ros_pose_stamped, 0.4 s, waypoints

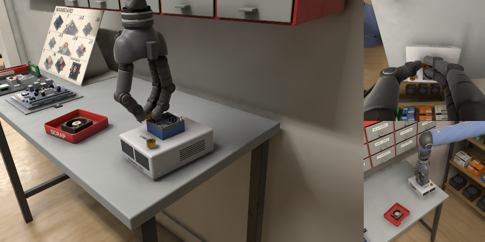R 634 -528 874, 1 1 -100, 87 -49 0, 3, tips 0 -17 177, 15 7 177, -15 12 178. Base. Camera 96 -845 1140, 83 36 -43, 38 -92 -5
pose: {position: {x: 0.6337, y: -0.5276, z: 0.8736}, orientation: {x: -0.863, y: -0.505, z: -0.005, w: 0.001}}
gripper: {position: 0.0035}
thumb: {thumb_x: 0.0000, thumb_y: -0.0168, thumb_z: 0.1768}
index: {index_x: 0.0152, index_y: 0.0068, index_z: 0.1771}
middle: {middle_x: -0.0152, middle_y: 0.0116, middle_z: 0.1781}
base: {forward: 0.0000, left: 0.0000, turn_left: 0.000}

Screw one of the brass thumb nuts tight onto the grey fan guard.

pose: {position: {x: 0.6326, y: -0.5290, z: 0.8747}, orientation: {x: -0.862, y: -0.507, z: -0.005, w: 0.001}}
gripper: {position: 0.0053}
thumb: {thumb_x: 0.0000, thumb_y: -0.0185, thumb_z: 0.1763}
index: {index_x: 0.0152, index_y: 0.0088, index_z: 0.1775}
middle: {middle_x: -0.0152, middle_y: 0.0135, middle_z: 0.1785}
base: {forward: -0.0001, left: 0.0000, turn_left: -0.001}
